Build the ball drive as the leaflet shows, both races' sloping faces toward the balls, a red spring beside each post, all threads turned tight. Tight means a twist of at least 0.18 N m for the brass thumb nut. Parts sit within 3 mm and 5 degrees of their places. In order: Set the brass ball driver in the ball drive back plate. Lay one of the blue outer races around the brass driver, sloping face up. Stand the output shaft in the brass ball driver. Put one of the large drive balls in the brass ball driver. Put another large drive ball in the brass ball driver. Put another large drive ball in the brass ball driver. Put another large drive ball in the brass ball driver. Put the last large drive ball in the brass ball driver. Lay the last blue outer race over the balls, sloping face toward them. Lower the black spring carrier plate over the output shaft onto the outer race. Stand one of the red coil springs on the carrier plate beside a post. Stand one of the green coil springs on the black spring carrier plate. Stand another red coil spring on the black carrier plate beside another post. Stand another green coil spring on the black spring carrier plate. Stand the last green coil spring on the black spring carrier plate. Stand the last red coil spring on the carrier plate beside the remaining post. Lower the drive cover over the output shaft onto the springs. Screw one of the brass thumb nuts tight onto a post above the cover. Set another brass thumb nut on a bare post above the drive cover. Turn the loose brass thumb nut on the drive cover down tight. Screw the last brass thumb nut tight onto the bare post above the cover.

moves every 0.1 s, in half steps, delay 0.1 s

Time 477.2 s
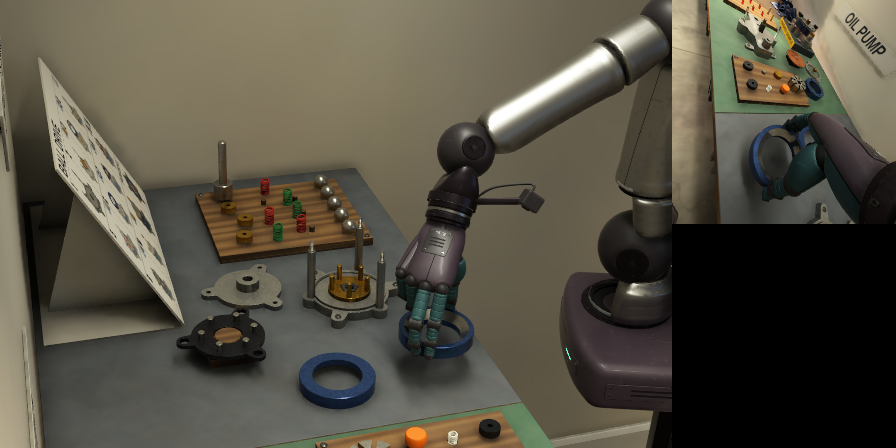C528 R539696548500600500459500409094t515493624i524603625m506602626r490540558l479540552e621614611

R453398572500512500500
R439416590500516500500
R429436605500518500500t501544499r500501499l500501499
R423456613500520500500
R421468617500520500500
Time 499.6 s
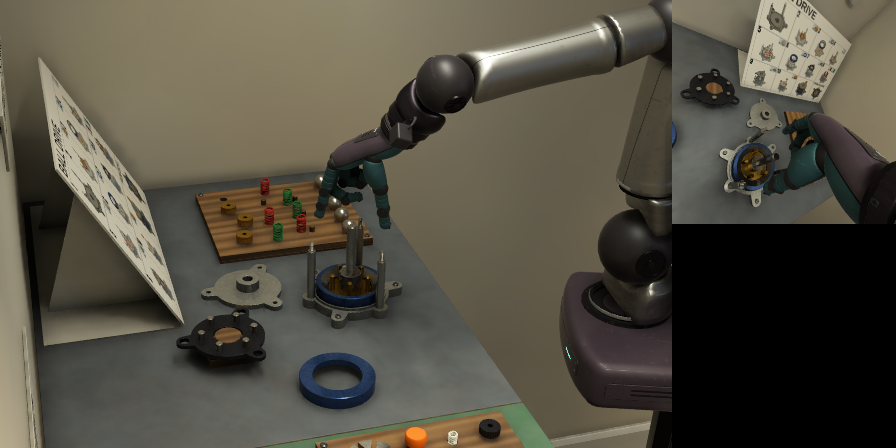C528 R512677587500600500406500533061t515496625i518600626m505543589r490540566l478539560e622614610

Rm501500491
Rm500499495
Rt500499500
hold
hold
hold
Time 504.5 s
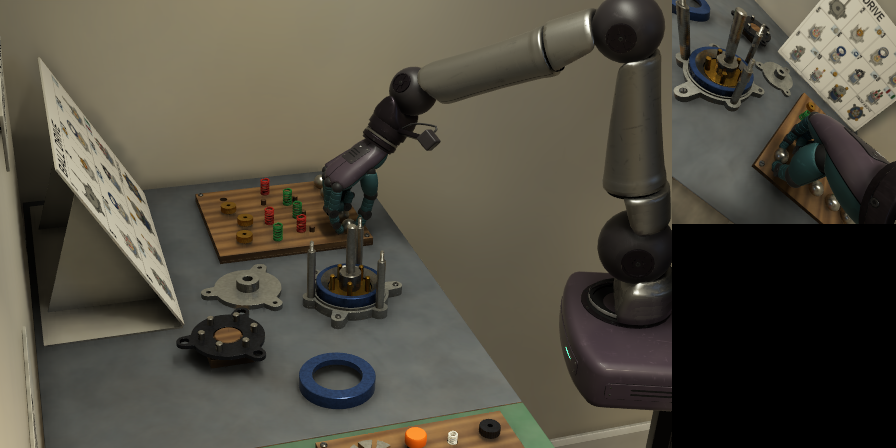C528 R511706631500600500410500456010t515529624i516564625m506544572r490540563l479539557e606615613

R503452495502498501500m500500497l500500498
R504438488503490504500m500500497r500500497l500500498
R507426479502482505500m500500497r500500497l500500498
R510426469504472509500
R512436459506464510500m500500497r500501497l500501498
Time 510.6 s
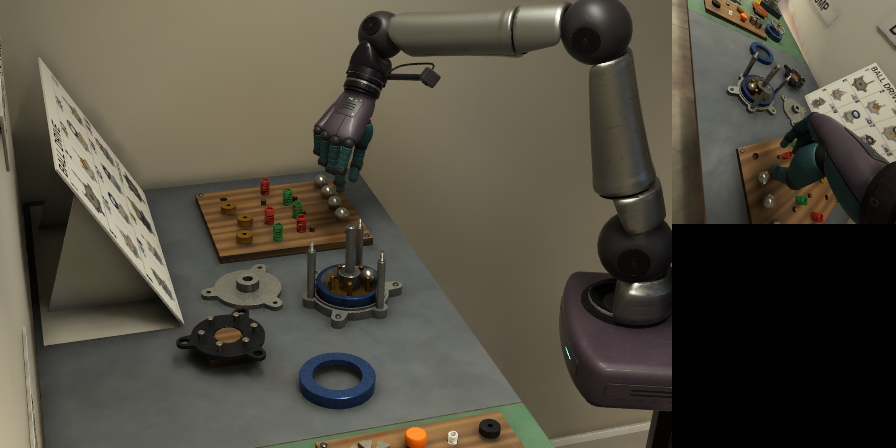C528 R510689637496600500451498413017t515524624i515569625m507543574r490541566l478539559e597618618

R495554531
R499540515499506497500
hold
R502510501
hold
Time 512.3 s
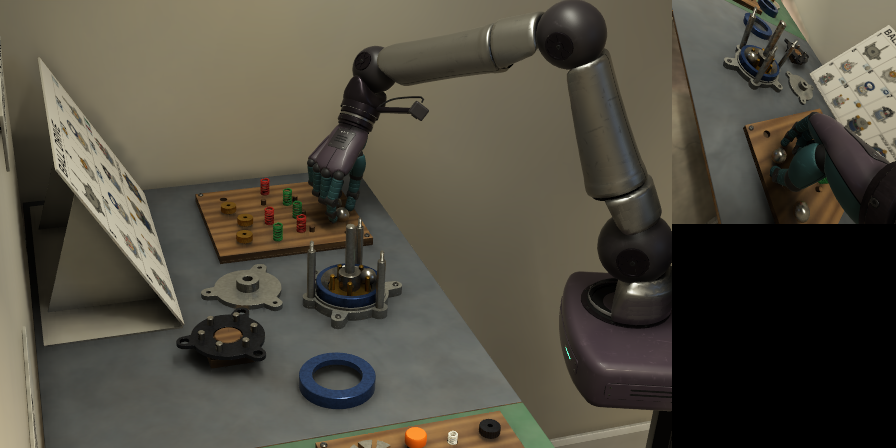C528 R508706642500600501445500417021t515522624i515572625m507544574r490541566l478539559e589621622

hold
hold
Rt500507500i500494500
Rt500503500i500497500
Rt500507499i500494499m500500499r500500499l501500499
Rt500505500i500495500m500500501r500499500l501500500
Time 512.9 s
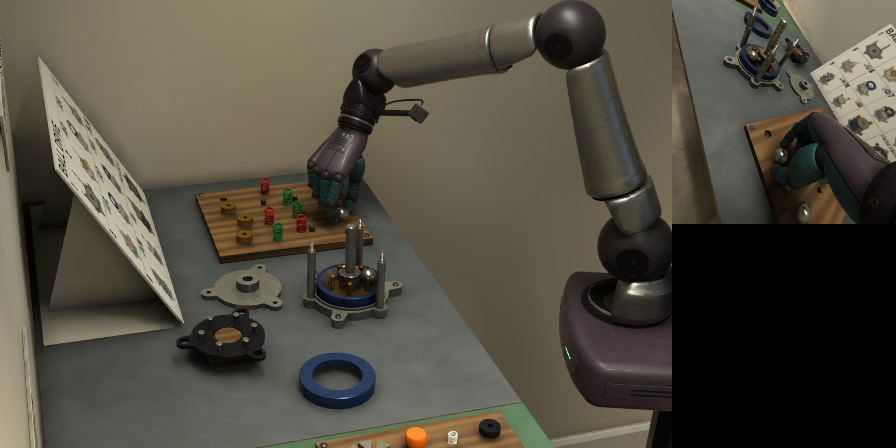C528 R508706642500600501445500417016t515525624i515568626m507544574r490541566l478539559e589621622

Rt500504500
Rt500498500i500497500m500500501r500500501l500500501
Rt500502499
Rt501507498i501494498m500500497r500501498l500501498
R502496501t501510498i501493498r500500497l501500497
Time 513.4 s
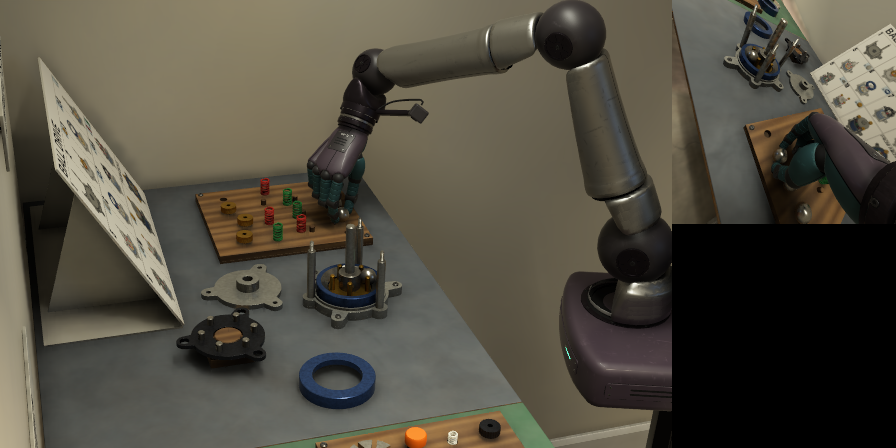C528 R508706642500600501445500417012t515527624i515565625m507543574r490540566l479539560e589621622

R503488499i501493498m500500497
R503474499m500500497r500500497l501500497
R503460495m500500497r500500497
R504448488502502501500m500500497l500500498
R507434474503504504500m500500497r500500497l500500498
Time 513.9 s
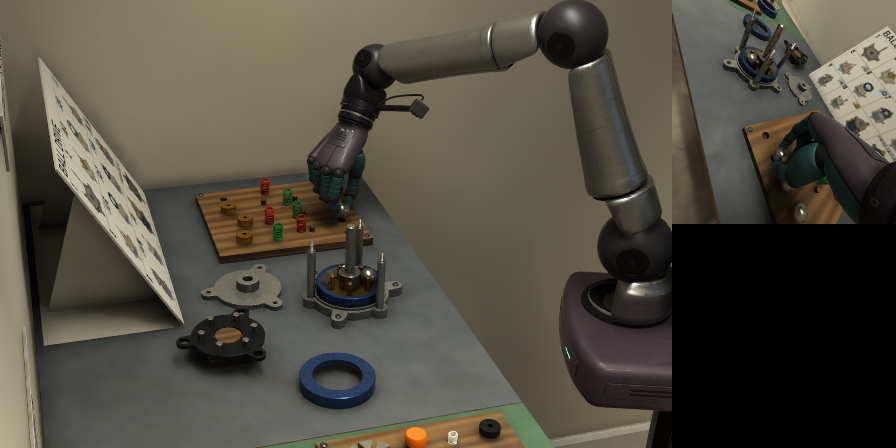C528 R508703642500600501445500417010t515529624i516564625m507544570r490540562l479539555e590621621

R508422459504506505500
R512416434505510507500m500500497r500500497l500501498
R515420411509514509500
R519430390510516512500m500500497r500501498l500501498
R521442378511518513500
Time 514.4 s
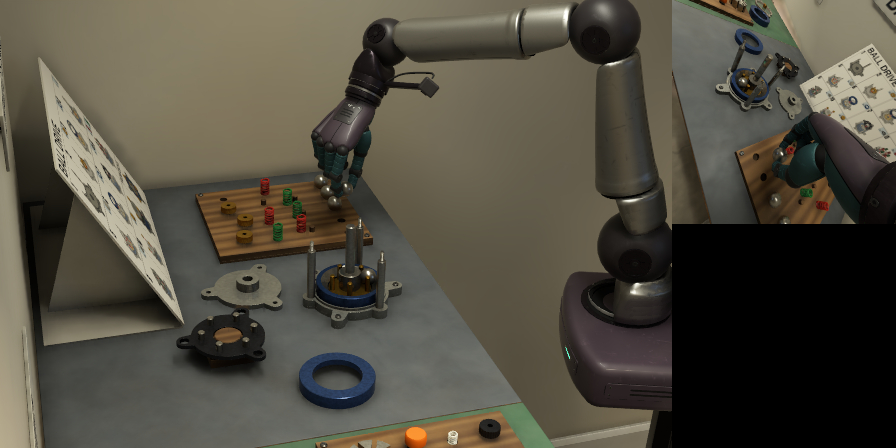C528 R510689632497600504440501420010t515529624i516564625m507544566r491540558l479540553e601617616

R521450373511518513500
R520456371511520513500m500501498r499501499l500501499
R521458369512520515500
R521460369512520515500
R522464367512520515500r500501499
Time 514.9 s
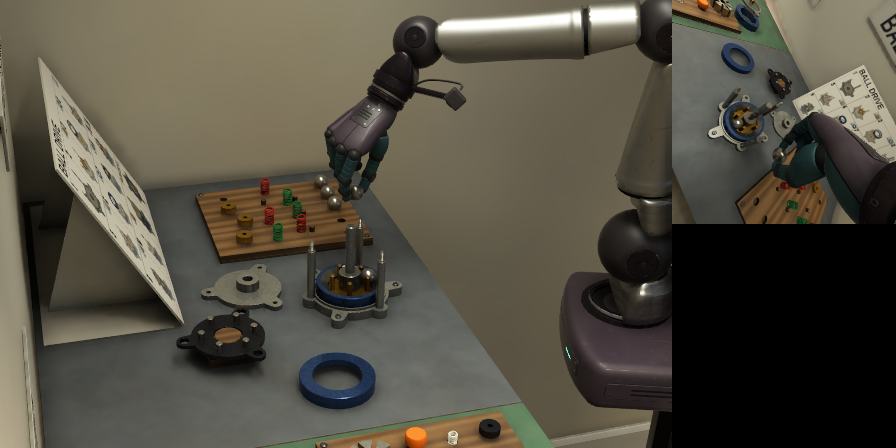C528 R513679608489599513430502428011t515529624i516564625m507545563r490541557l478541551e621614610

R521472369510520515500
R519506381510518515500
R515544402508516511500
R511584436505510507500
R506606467
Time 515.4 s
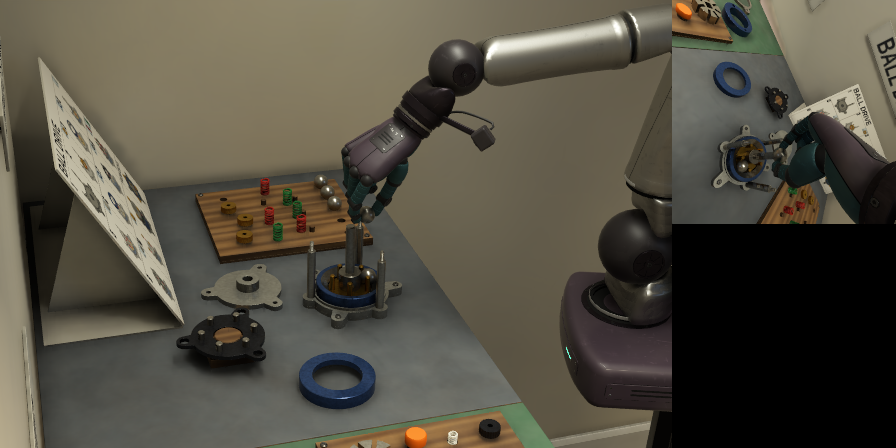C528 R516677583483596524421501438011t515529624i516564625m507545562r490542556l478541551e630614611

R504604488
R504590497499500502500
R504568500
R504550502
R502536501
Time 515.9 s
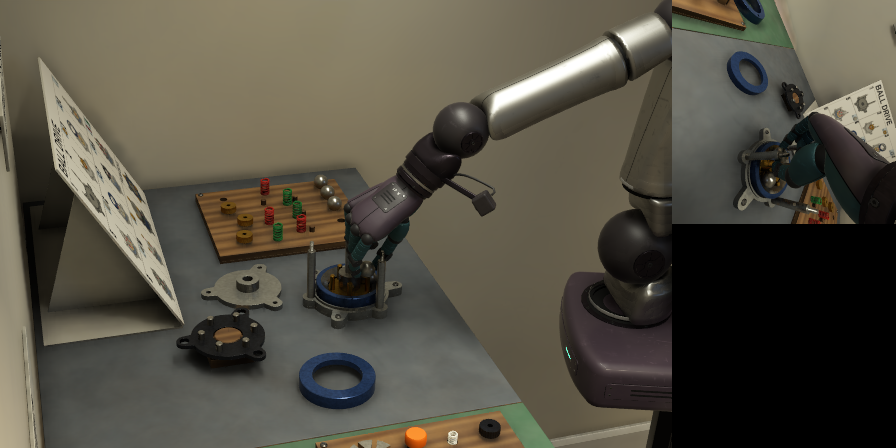C528 R517696579481595525420500440011t515529624i516564625m507545562r490542556l478541551e625614611

R501526503
hold
hold
hold
hold
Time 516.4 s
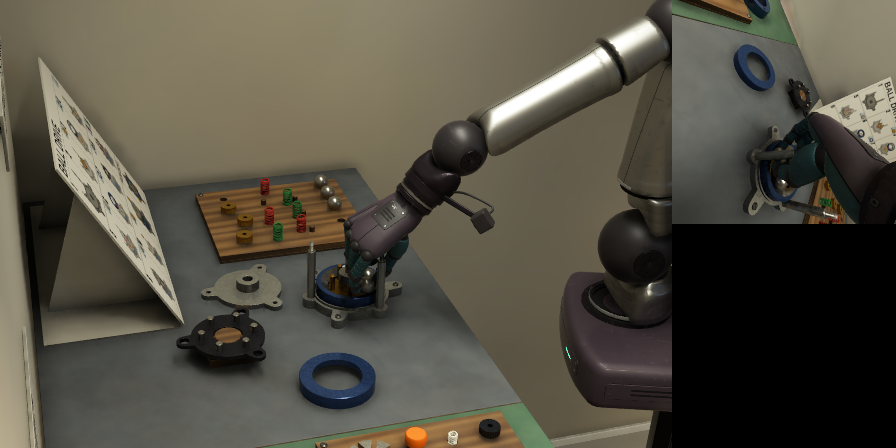C528 R517701579481595525420500440011t515529624i516564625m507545562r490542556l478541551e623614611

R502500501t500506499i500494499r500501500
Rt500502500i500498500
Rt500499500i500501500r500499500
Rt500497500i500503500r500499500
hold
Ri500502500
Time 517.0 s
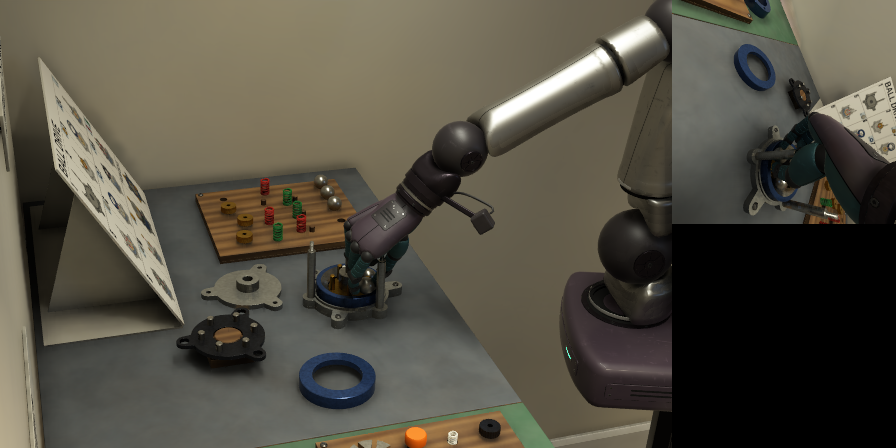C528 R517701579481595525420500440013t515527624i515566625m507545562r490542556l478541551e623614610

Rt500499500m500499504r500499502l500498502
Rt500499500i500501500m500498507r500499506l500498505
R501496503i500501500m500499509
R501486503t500499500l500501504
R501472503m500500502r500500502l501500504
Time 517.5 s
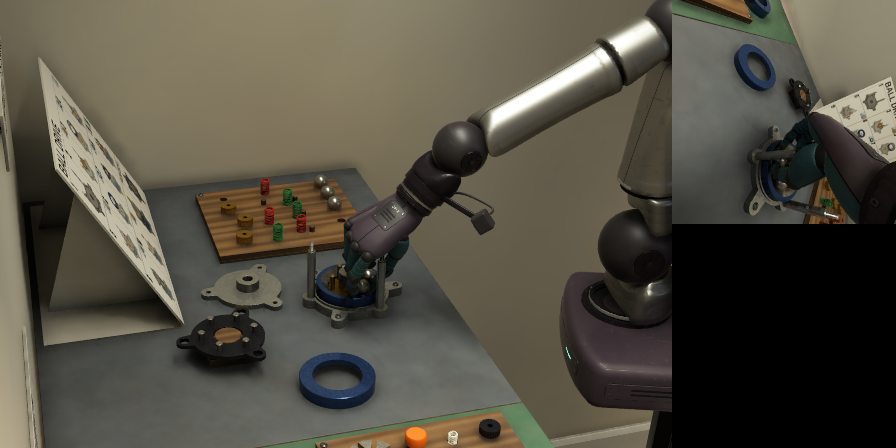C528 R517701579481595525420500440015t515525624i515569626m507543569r490541561l478539555e623614610

R502456501m499500502r500500502
R502442501m499500502r500500502l501499503
R501422503r500500502
R499404511498502499500m500501502r500500502
R497394532496506498500
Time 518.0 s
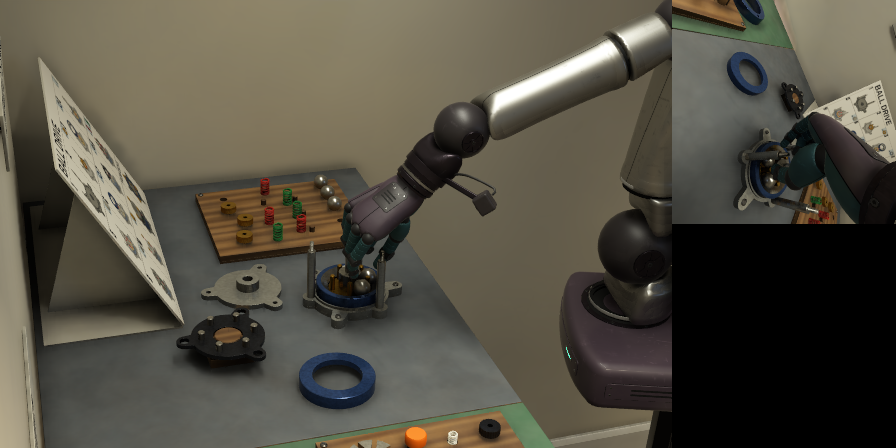C528 R517693579481595525420500440016t515525624i515569626m506543573r490541564l479539559e626614611

R493396557493510496500
R489418589491514495500
R485448614488518494500
R482480628486522493500
R480504637485524494500
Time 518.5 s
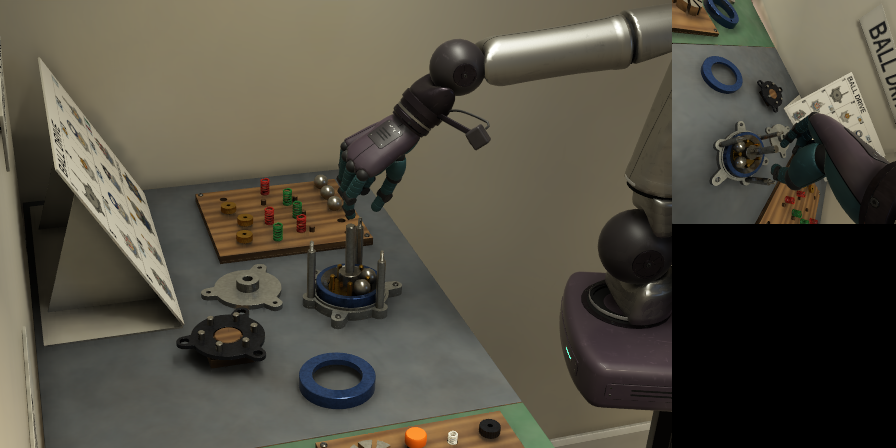C528 R515675591485596522416499446017t515525624i515569626m506544574r490541566l479539560e631614611

R480520637485524494500
R479528638485524494500
R481532639486524493500
R482534637486524493500
R482534637486522493500
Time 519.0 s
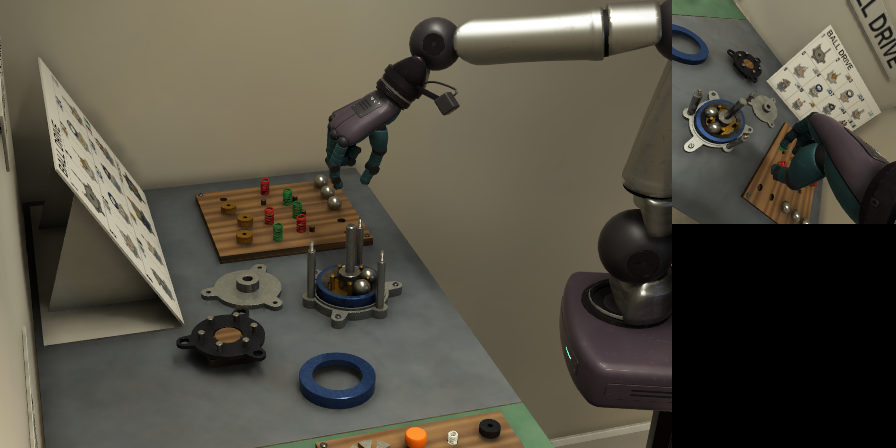C528 R511678617493599513408498461017t515525624i515569626m506544574r490541566l479539560e625614610

R481536635485522494500
R481546630487522495500
R484556620487522495500
R488564596491516495500
R494566567493512496500
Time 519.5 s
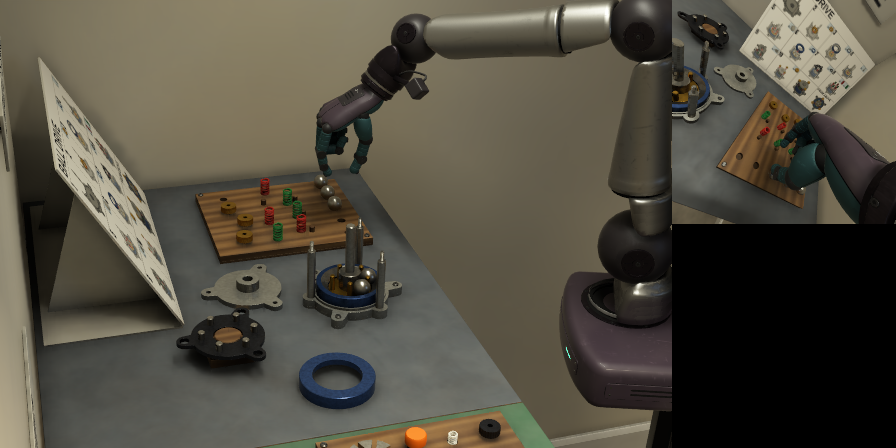C528 R507687643499600503403499475017t515525624i515569626m506544574r490541566l479539560e610615613

R497558537
R500548518
R503530508
hold
R502504501
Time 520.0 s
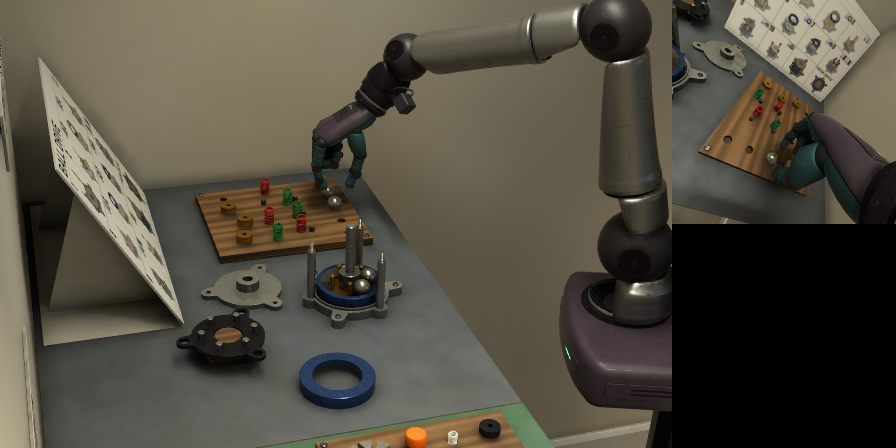C528 R506698652500600500402500480017t515525624i515569626m506544574r490541566l479539560e602616616

hold
hold
hold
R498512499t501497500i500503500
R496526500
R496534500t500497500i500502500
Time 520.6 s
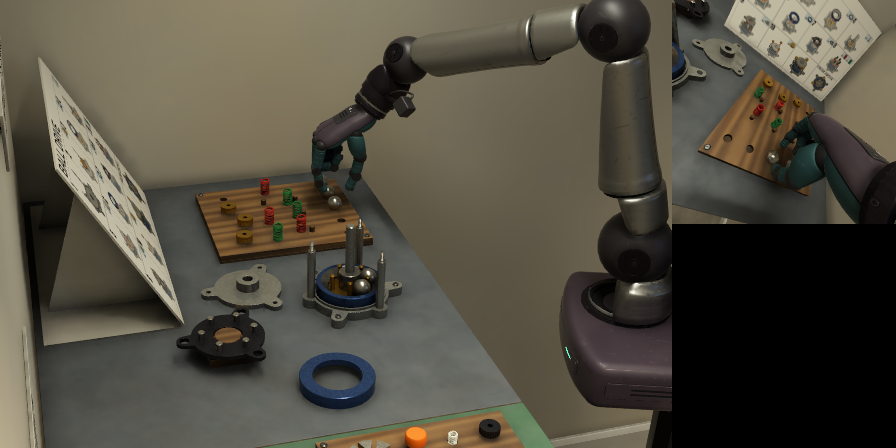C528 R506699652500600500402500480017t515524624i515570626m506544574r490541566l479539560e602616616

R498534499
R500528500
R502522501
R502514501
hold
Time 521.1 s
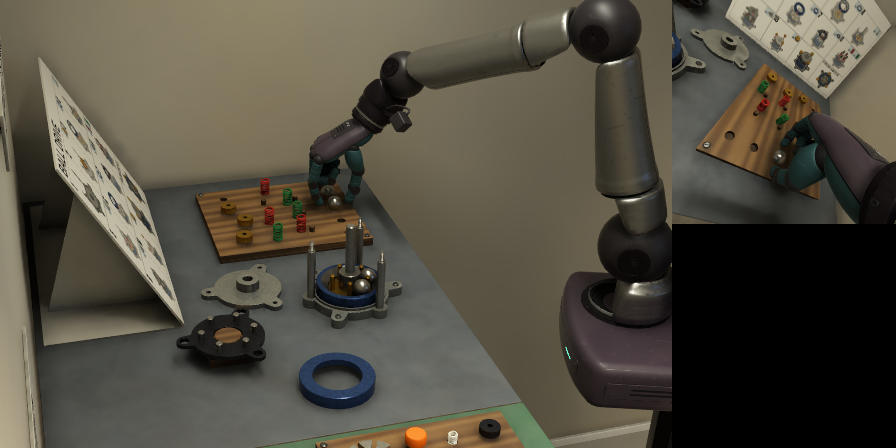C528 R505705652500600500402500480021t515522624i515572626m506544574r490541566l479539560e599617617

hold
hold
hold
Rt500512500i500489500
Rt500504499i500496499
Rt500504500i500496500
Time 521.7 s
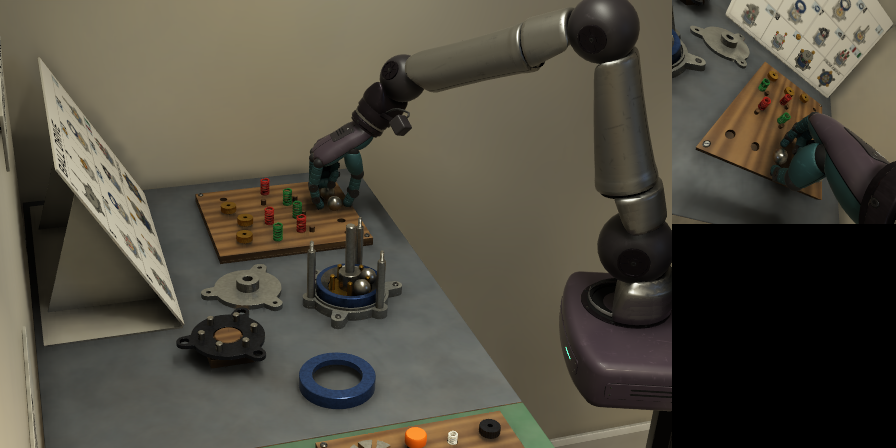C528 R505706652500600500402500480012t515527624i515566626m506544574r490541566l479539560e599617618

Rt500501499i500497499
Rt500506499i500493499m500500499r500500499l500500499
Rt501509498i501490497m500500497r500500497l500500497
Ri501491498l501500497
Rm500500497r500500497
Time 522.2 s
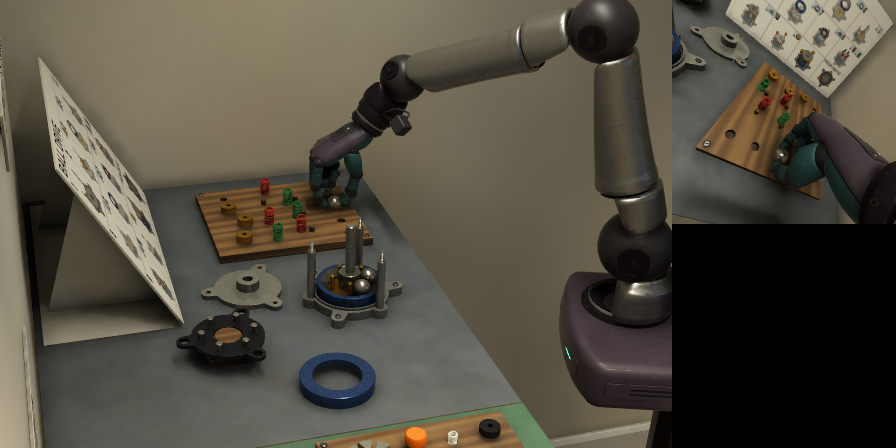C528 R505706652500600500402500480011t515528624i515563625m506544572r490541564l479539558e599617618

R503492499m500500497r500500497l501501497
R503480499i501493498m500500497
R503466495m500500497r500500497
R504454488499502502500m500500497r500500497l500500498
R506446471
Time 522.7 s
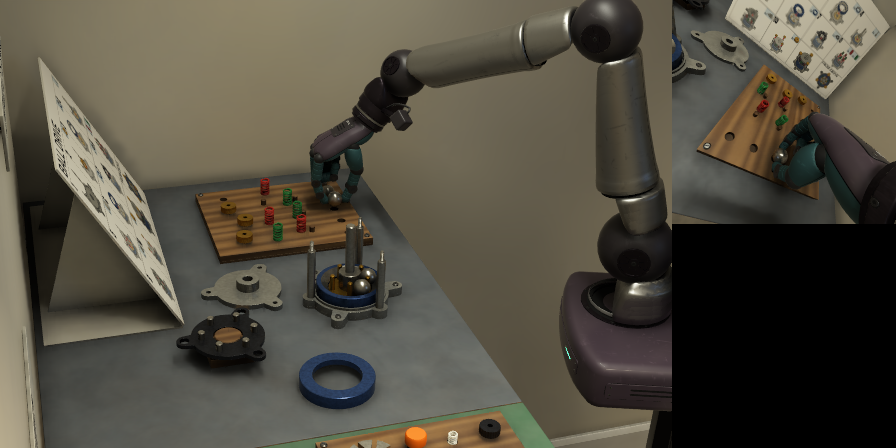C528 R505703651500600500402500480011t515528624i515563625m506544568r491540560l479540554e600617617

R507438452498504499500m500500497r499501498l500500498
R509434428498506499500
R511434406497508496500m500500497r499501498l500501498
R515436390497508496500
R517436382497510496500
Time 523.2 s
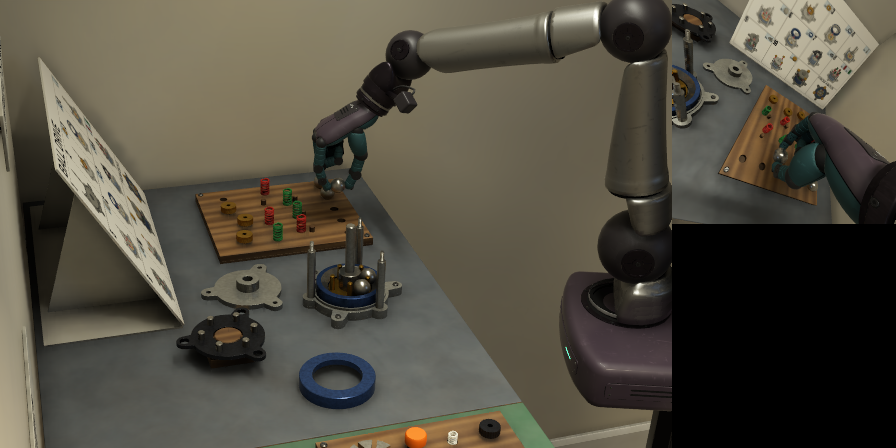C528 R507691639501600499401501484011t515528624i515563625m507544564r490541557l479541552e609615613

R516438380497510496500m500501499r500502499l500501499
R517438378497510496500
R515440377496510495500
R515442377495510497500
R514464383495510497500
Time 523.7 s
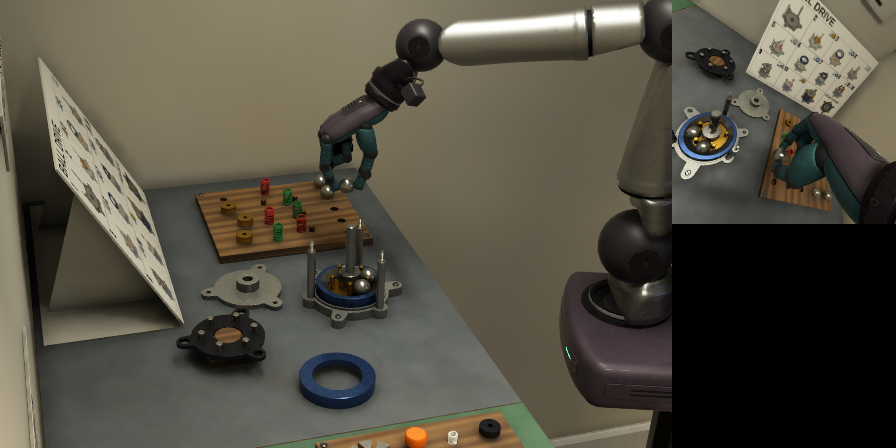C528 R510678612504600497400503491011t515528624i515563625m507545563r490543556l478542550e622614610

R514502392496508498500
R511548418496506498500
R506588449498504499500
R503604477
R502598492
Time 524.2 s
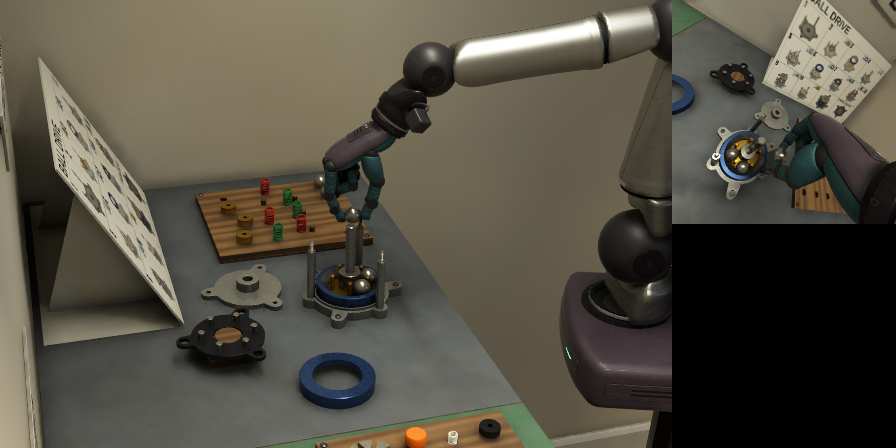C528 R511685597505600495400504495011t515528624i515563625m507545563r490543556l478542550e623614611

R503580499
R504560502
R503544504
R501530503
R501520503
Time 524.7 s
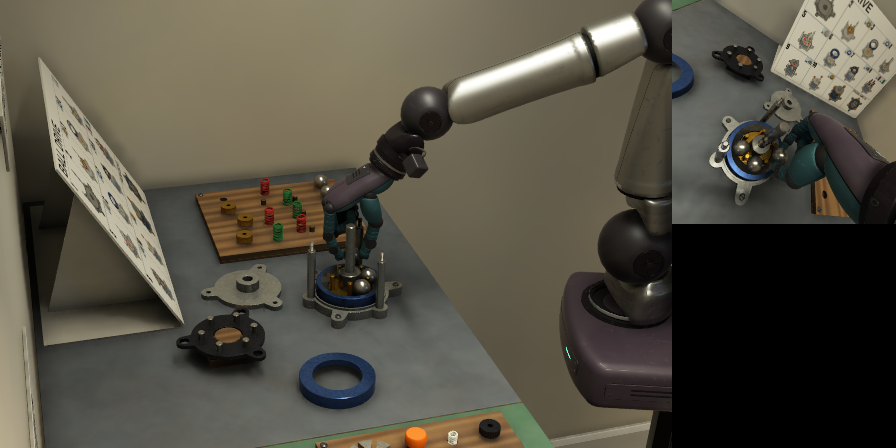C528 R511699596505600495400505495011t515528624i515563625m507545563r490543556l478542550e619614610

R502510501
hold
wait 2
Rt500504499i501496499
Rt500501500i500499500
Rt500498500i500502500
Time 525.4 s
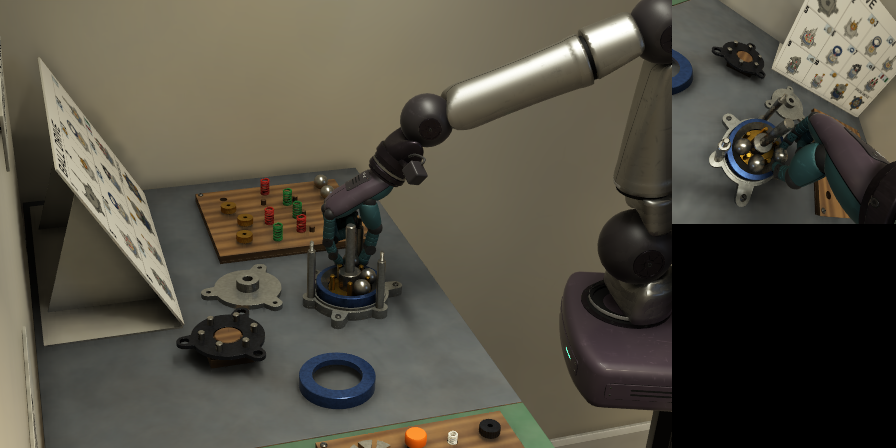C528 R511701596505600495400504495012t515528624i515564625m507545563r490543555l478542550e618614610

Rt500497500i500503500
hold
Rt500499500i500503500m500499502r500499501l500499501
R502492501m500499505r500499502l501497503
R502480501m500498507r500498506l500499504
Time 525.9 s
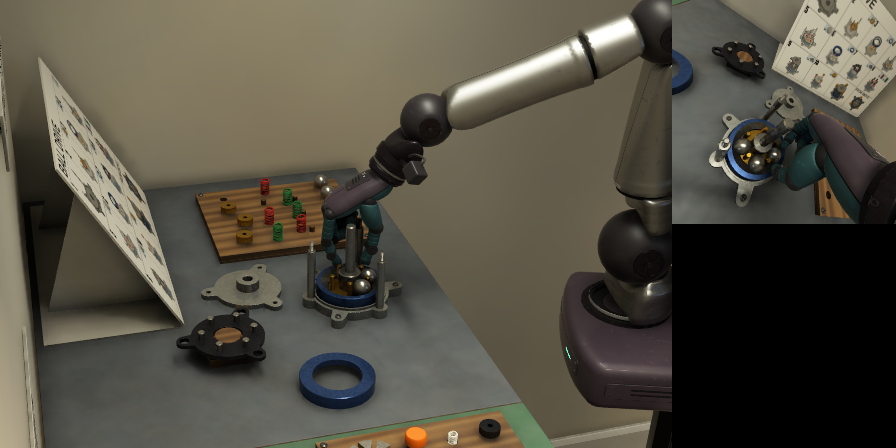C528 R511701596505600495400504495016t515525624i515567625m507545563r490543556l478542551e618614610

R502466501m500499507r500499504l501499503
R502450501t500499500m500500506r500498507l501500506
R501430503i499501500m500500504r500499505
R501410503r500499505
R499402520m500500502r500500502l500500502
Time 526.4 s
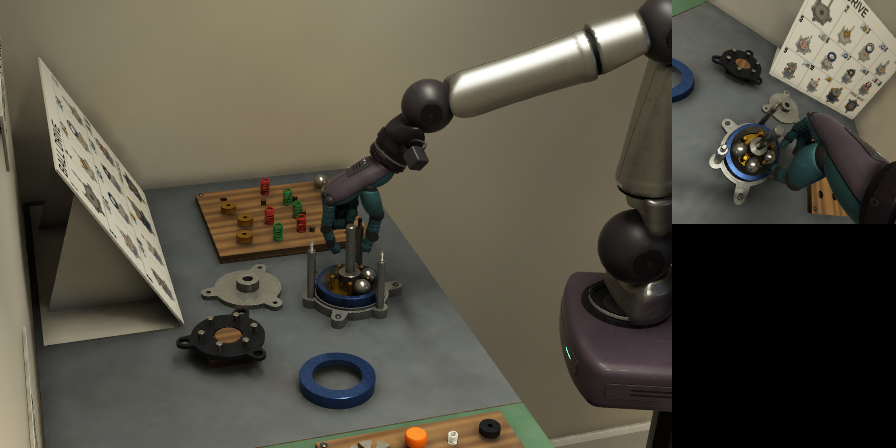C528 R511694596505600495400504495017t515524624i515569625m507543572r490540564l479539558e620614610

R495410552502498501500
R491434586502494501500
R488470613504492502500
R485498628504492502500
R483514636503492504500
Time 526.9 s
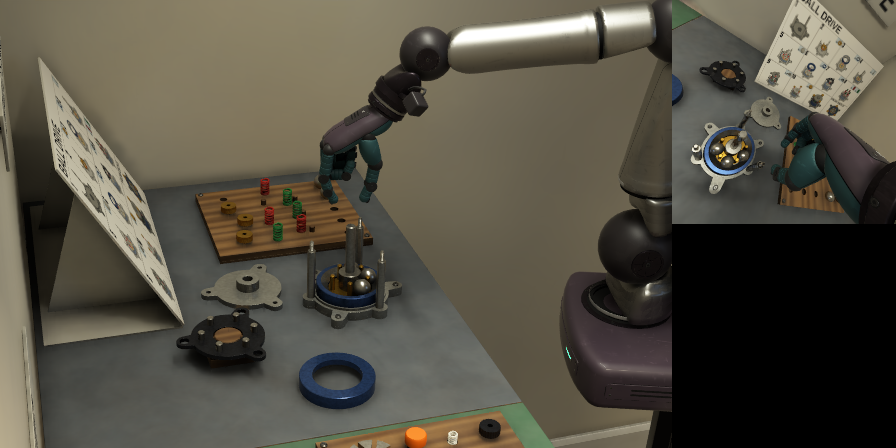C528 R510679607504600496400504493017t515524624i515570625m507543574r490540566l479539559e622614610

R484518638503490504500
R486522639503490504500
R484522638503490504500
R484522638503490504500
R485528637504492505500
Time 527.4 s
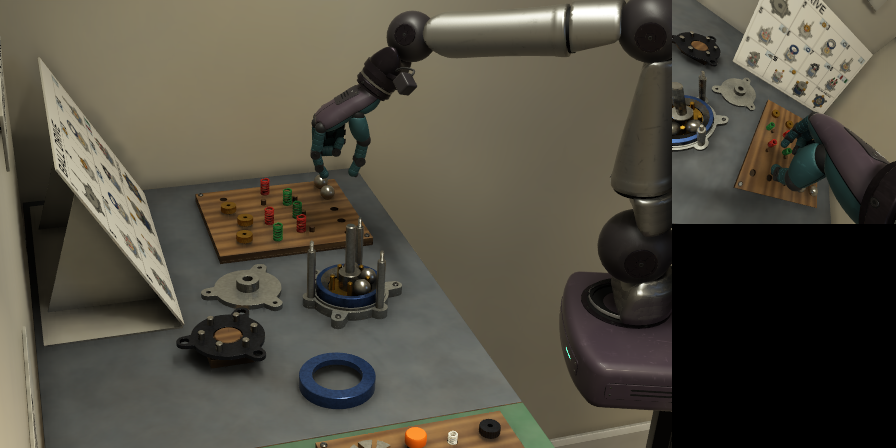C528 R506682634503600498401502487017t515524624i515570625m507543574r490540566l479539560e613614612

R487540633504492505500
R490552614503492504500
R492560584e440518529
R495558554
R499552529502498501500
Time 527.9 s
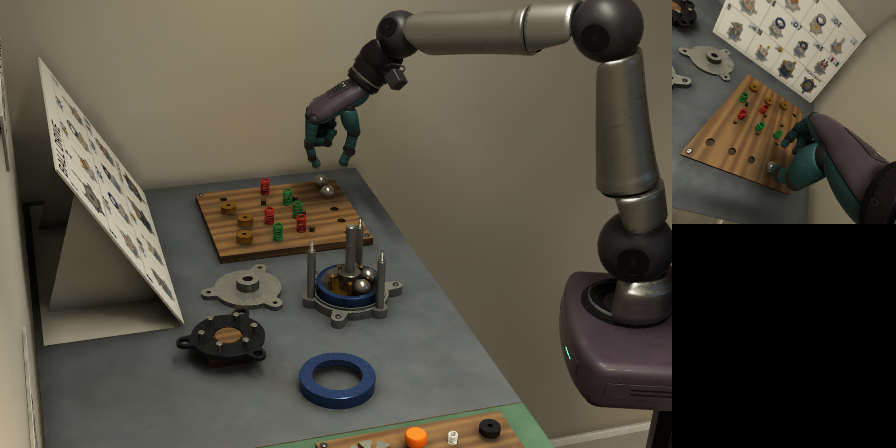C528 R503691659501600500402501481017t515524624i515570625m507543574r490540566l479539560e599617618

R502538514
R502522505
R502510501
hold
hold
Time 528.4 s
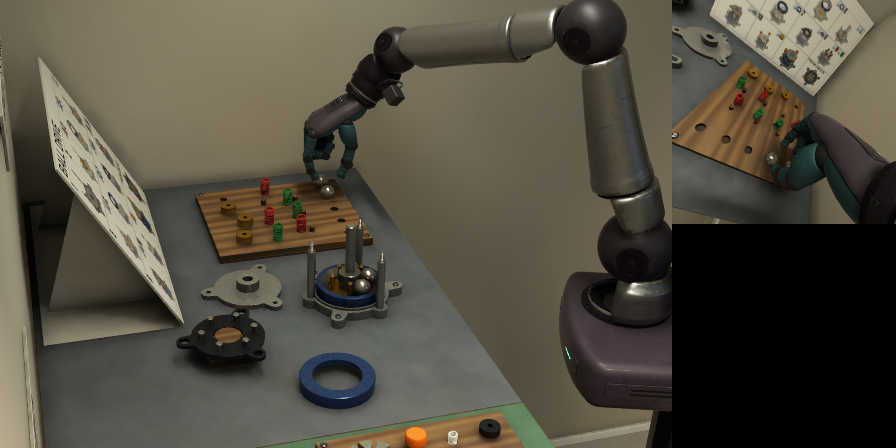C528 R503698662500600500402500480017t515524624i515570625m507543574r490540566l479539560e595619620

hold
R503512499t500498500i500502500
R503526499
R503536499
R503534499
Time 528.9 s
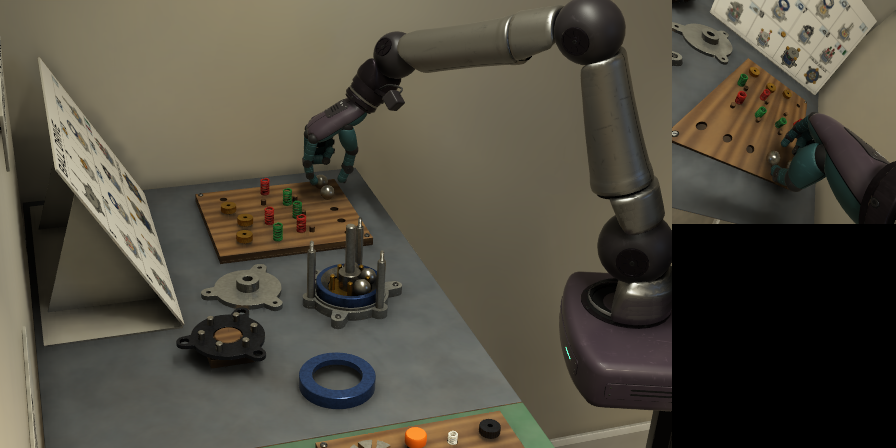C528 R503701662500600500402500480020t515523624i515571625m507543574r490540566l479539560e595619620

R503528499
R503522499
hold
hold
hold
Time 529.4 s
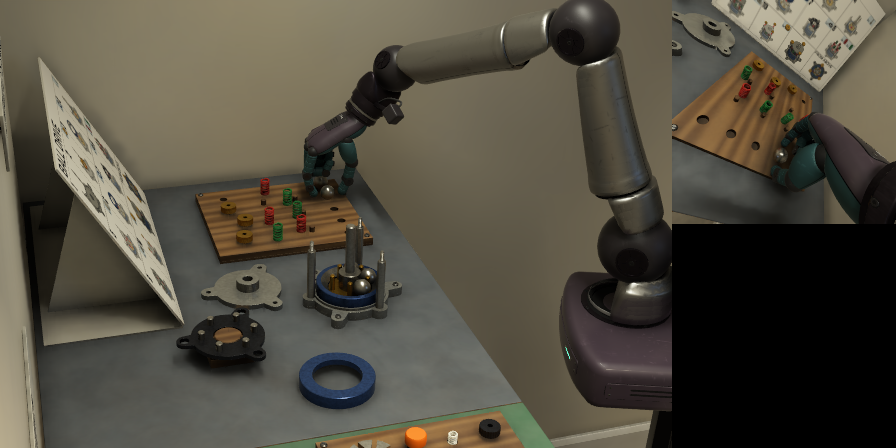C528 R503706662500600500402500480020t515522624i515572625m507543574r490540566l479539560e593620621

hold
Rt500505500i500494500
Rt501501500i501497500
Rt501506499i501494499m500500498r500500499l500500499
Rt500508500i500495500m499500500r500500501l500499500
hold
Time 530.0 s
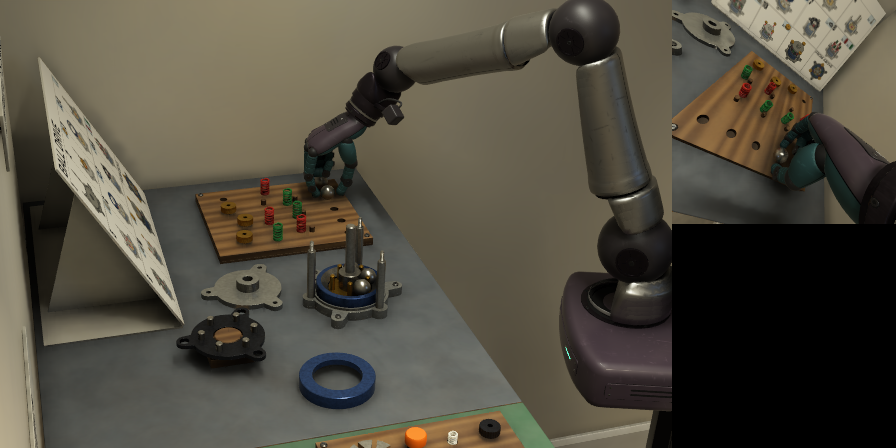C528 R503706662500600500402500480012t515528624i515566625m507543573r490540565l478539559e593620621

Rt500497501i500501500r500500501l500500501
Rt501500499i501496498m500500499r500500498l501501499
Rt501504498i501493497m500500497r500500497l501500497
R502498501i501494498l501500497
R501486498t500507499i500494499m500500497r500500497l501500497
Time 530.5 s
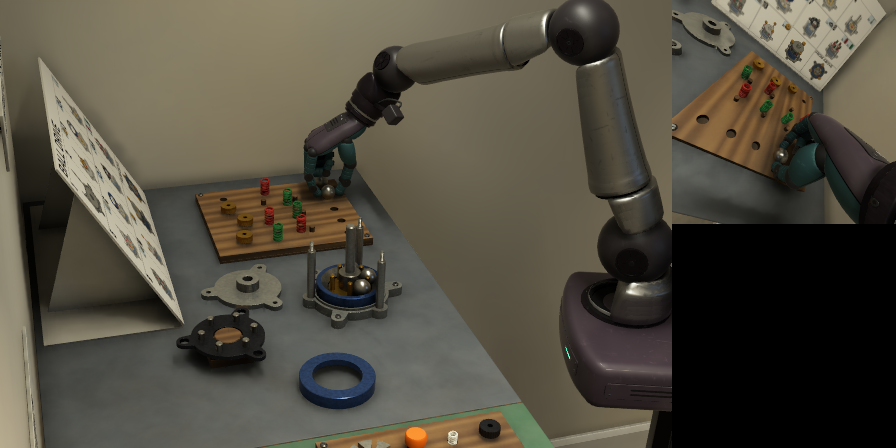C528 R503706662500600500402500480011t516528624i516564624m506543572r490540564l479539558e593620621

R502474496m500500497r500500497l501500497
R502458488502498501500m500500497
R501448476503496499500i501493499m500500497r500500497l500500498
R503440452506490497500t500507498i501492498m500500497r500500497l500500498
R504436428510486494500
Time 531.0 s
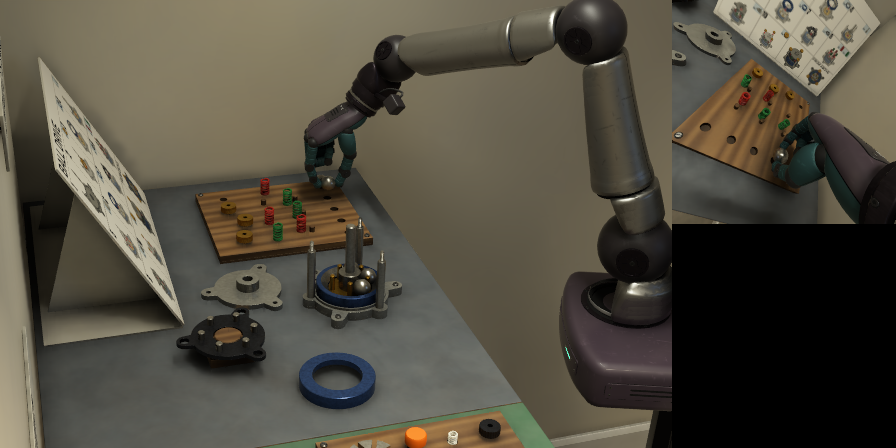C528 R503700660500600501402501479010t515528624i515564625m506543568r490540560l479539554e595619620

R504436398514478491500t500508498i501492498m500500497r500501498l500501498
R505438378517474489500
R504442367518472487500
R504444362518472487500t501508498m500501498r499501499l500501499
R504444360518472487500
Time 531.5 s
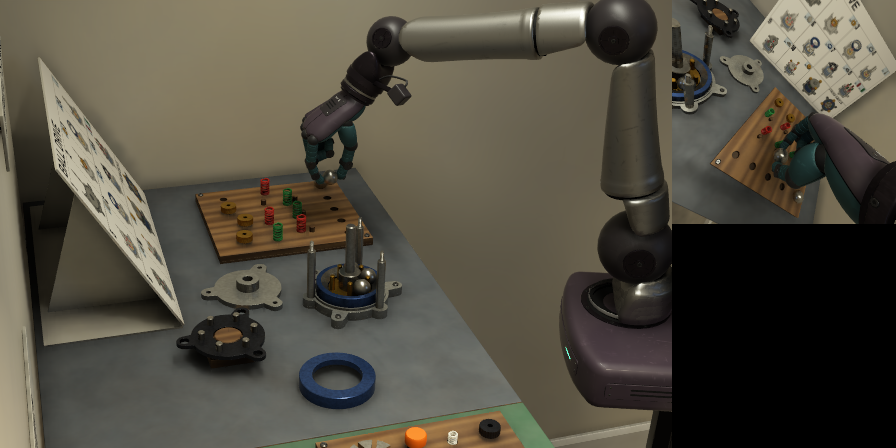C528 R503688639506599512407510465010t515528624i515564625m506543564r491540558l479540552e604616613

R506444359518472487500
R506442359518472487500m500501499r500501499l500501499
R506444359518472487500
R506444359518470487500
R506446359518470487500r500502499
